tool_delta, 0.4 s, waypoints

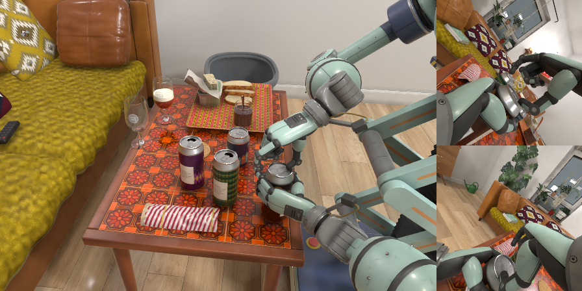R 130 482 560, -22 97 -5, -93 -23 -30, 39, tips 15 10 113, 15 83 115, 6 44 74, -10 40 66. L 150 526 598, -3 0 100, 100 0 3, 43, tips 15 -25 124, 21 -99 126, 4 -67 125, -12 -78 121. Camera 641, 1 60 80, 100 -1 0

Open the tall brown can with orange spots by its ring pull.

R499505498499500501485t500508498m500500499r500499500 L500504503501499501484t498493499i501506501m500504499r500500500
